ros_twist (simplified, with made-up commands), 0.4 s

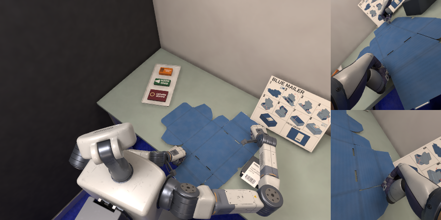R 644 -366 13, 13 6 -99, 89 44 14, 0, tips 21 44 80, 19 41 121, 6 44 74, -10 40 66, -22 39 60. L 359 -55 11, 12 -7 -99, -88 46 -14, 0, tips 21 -44 80, 19 -37 120, 6 -43 75, -10 -40 66, -22 -39 60. Base. Camera -153 -382 1352, 48 34 -81, 43 -89 -12

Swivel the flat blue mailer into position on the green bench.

right_twist: {linear: {x: 0.000, y: 0.000, z: 0.000}, angular: {x: 0.00, y: 0.00, z: 0.00}}
right_gripper: {position: 0.000}
right_thumb: {thumb_x: 0.000, thumb_y: 0.000, thumb_z: 0.000}
right_index: {index_x: 0.000, index_y: 0.000, index_z: 0.000}
right_middle: {middle_x: 0.000, middle_y: 0.000, middle_z: 0.000}
right_ring: {ring_x: 0.000, ring_y: 0.000, ring_z: 0.000}
right_little: {little_x: 0.000, little_y: 0.000, little_z: 0.000}
left_twist: {linear: {x: 0.000, y: 0.000, z: 0.000}, angular: {x: 0.00, y: 0.00, z: 0.00}}
left_gripper: {position: 0.000}
left_thumb: {thumb_x: 0.000, thumb_y: 0.000, thumb_z: 0.000}
left_index: {index_x: 0.000, index_y: -0.005, index_z: 0.001}
left_middle: {middle_x: 0.000, middle_y: 0.000, middle_z: 0.000}
left_ring: {ring_x: 0.000, ring_y: 0.000, ring_z: 0.000}
left_little: {little_x: 0.000, little_y: 0.000, little_z: 0.000}
cmd_vel: {linear: {x: 0.000, y: 0.000}, angular: {z: 0.000}}
